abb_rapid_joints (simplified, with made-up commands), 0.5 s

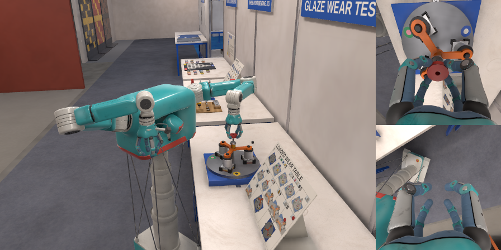R joints 98 90 -70 121 -62 98 -12, 342 -330 333, 0 0 -100, -40 -92 0, 38, tips 0 -26 123, 26 0 123, 0 26 123, -25 0 123. L joints 81 65 -65 125 -81 93 166, 360 219 213, -1 2 -100, 2 100 2, 34, tips 0 23 122, 24 0 122, 0 -25 122, -24 0 122. Torso joints 493. Base. Camera 1217 -1003 897, -64 66 -38, 73 69 -4
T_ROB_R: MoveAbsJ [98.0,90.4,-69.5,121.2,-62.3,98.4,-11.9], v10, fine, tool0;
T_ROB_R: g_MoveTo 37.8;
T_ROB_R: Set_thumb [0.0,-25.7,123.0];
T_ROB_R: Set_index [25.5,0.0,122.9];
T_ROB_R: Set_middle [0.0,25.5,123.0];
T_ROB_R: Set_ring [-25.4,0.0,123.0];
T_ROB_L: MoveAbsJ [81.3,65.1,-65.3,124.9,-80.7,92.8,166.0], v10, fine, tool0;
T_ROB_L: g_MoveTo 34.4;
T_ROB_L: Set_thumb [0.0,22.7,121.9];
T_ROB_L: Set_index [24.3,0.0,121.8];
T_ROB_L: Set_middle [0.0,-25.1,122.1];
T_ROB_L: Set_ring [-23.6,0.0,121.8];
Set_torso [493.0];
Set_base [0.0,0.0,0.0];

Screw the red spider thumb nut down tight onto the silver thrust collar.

T_ROB_R: MoveAbsJ [98.0,90.4,-69.5,121.1,-62.3,98.3,-11.9], v10, fine, tool0;
T_ROB_R: g_MoveTo 37.6;
T_ROB_R: Set_thumb [0.0,-25.1,123.4];
T_ROB_R: Set_index [25.7,0.0,122.9];
T_ROB_R: Set_middle [0.0,25.1,123.2];
T_ROB_R: Set_ring [-25.1,0.0,123.1];
T_ROB_L: MoveAbsJ [78.7,64.6,-66.6,125.6,-84.0,90.8,166.3], v50, fine, tool0;
T_ROB_L: g_MoveTo 19.5;
T_ROB_L: Set_thumb [0.0,6.3,113.8];
T_ROB_L: Set_index [0.3,1.0,109.8];
T_ROB_L: Set_middle [-2.0,0.9,109.1];
T_ROB_L: Set_ring [0.7,1.0,109.2];
Set_base [-0.2,0.0,0.0];
